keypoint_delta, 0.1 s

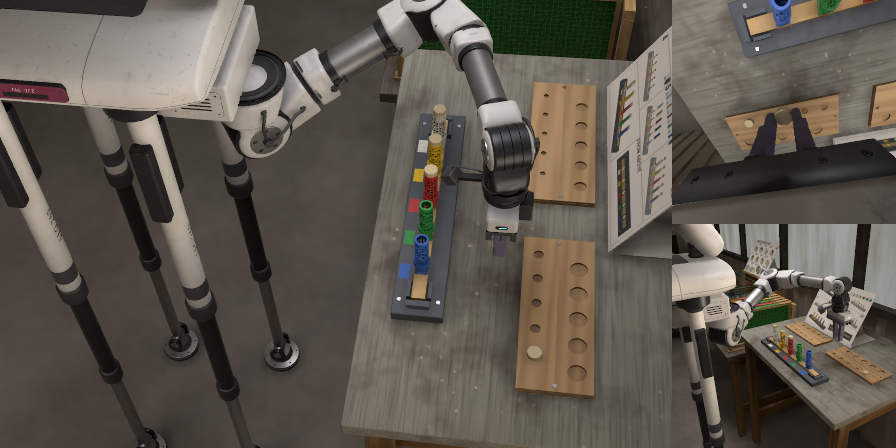R 173 1310 992, 1 100 0, 15 0 99, 23. Base. Camera 2352, -6 78 62, 100 7 0

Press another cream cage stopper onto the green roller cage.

R465498541500500511497500492
